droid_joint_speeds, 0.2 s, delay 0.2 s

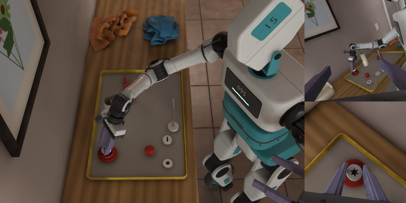R joints 57 28 -44 81 -138 90 30, 641 -222 68, 41 1 -91, 4 -100 0, 39. L joints -14 41 66 125 -40 91 -50, 274 297 356, 40 -92 -7, -90 -37 -25, 128. Torso joints 380. Base. Camera 825 652 1410, -28 -57 -77, -88 48 -4

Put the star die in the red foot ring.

[-0.03, 0.01, -0.01, 0.00, -0.01, -0.03, 0.00, 1.00, 0.00, 0.00, 0.00, 0.00, 0.00, 0.00, 0.00, 0.00, 0.000, 0.000, 0.000, 0.00]
